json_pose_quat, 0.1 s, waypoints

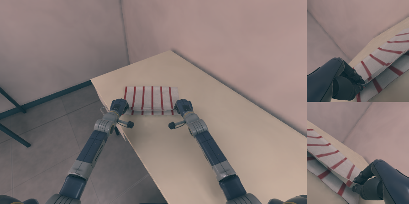R 632 -138 829, 54 10 -84, 83 15 54, 0, tips 15 45 124, 23 51 126, 6 52 126, -12 47 122, -28 49 109. L 637 157 828, 53 -10 -84, -83 14 -54, 0, tips 13 -44 123, 23 -51 126, 3 -52 128, -13 -47 121, -28 -49 109. Base. Head 0 48. Camera 112 0 1466, 67 0 -74, 0 -100 0
{"right": {"position": [0.632, -0.138, 0.829], "rotation": [0.182, 0.616, 0.735, 0.218], "gripper": 0.000, "thumb": [0.015, 0.045, 0.124], "index": [0.023, 0.051, 0.126], "middle": [0.006, 0.052, 0.126], "ring": [-0.012, 0.047, 0.122], "little": [-0.028, 0.049, 0.109]}, "left": {"position": [0.637, 0.157, 0.828], "rotation": [0.180, -0.617, 0.735, -0.218], "gripper": 0.000, "thumb": [0.013, -0.044, 0.123], "index": [0.023, -0.051, 0.126], "middle": [0.003, -0.052, 0.128], "ring": [-0.013, -0.047, 0.121], "little": [-0.028, -0.049, 0.109]}, "base": [0.000, 0.000, 0.000], "head": [0.000, 0.837]}

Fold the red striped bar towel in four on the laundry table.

{"right": {"position": [0.630, -0.138, 0.828], "rotation": [0.186, 0.616, 0.732, 0.224], "thumb": [0.021, 0.084, 0.100], "index": [0.018, 0.026, 0.113], "middle": [0.005, 0.038, 0.119]}, "left": {"position": [0.634, 0.159, 0.829], "rotation": [0.182, -0.617, 0.734, -0.218], "thumb": [0.021, -0.081, 0.101], "index": [0.018, -0.026, 0.113], "middle": [0.005, -0.036, 0.119], "little": [-0.027, -0.049, 0.109]}, "head": [0.001, 0.837]}
